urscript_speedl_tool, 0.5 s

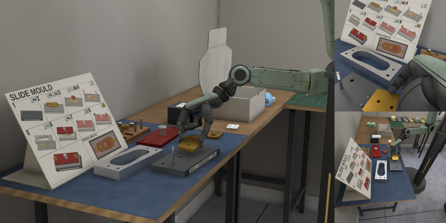R 83 468 1546, -17 88 -44, -95 -2 32, 27, tips 19 26 148, 19 90 150, 8 54 76, -13 51 68. Base. Camera 545, 0 24 97, 100 0 0

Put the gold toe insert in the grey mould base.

speedl(in_tool([-0.005, -0.005, 0.005, 0.01, 0.26, 0.04]), a=5)
rq_move(230)
set_thumb([0.000, 0.000, 0.000])
set_index([0.000, 0.000, 0.000])
set_middle([0.000, 0.000, 0.000])
set_ring([0.000, 0.000, 0.000])
set_base([0.000, 0.000, 0.000])
